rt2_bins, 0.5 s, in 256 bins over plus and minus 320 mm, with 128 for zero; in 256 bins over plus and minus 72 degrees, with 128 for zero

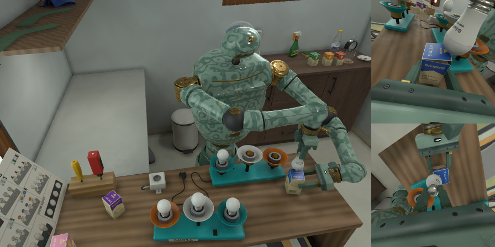R 485 128 193, 1 -1 -100, 92 -39 1, 26. L 521 131 64, -41 -83 -38, -90 44 0, 54. Base. Camera 1064 -539 949, -76 22 -61, 31 95 -3

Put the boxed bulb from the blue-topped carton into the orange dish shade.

0 126 129 124 128 128 128 210 128 128 128 128 128 128 137 128 128 128
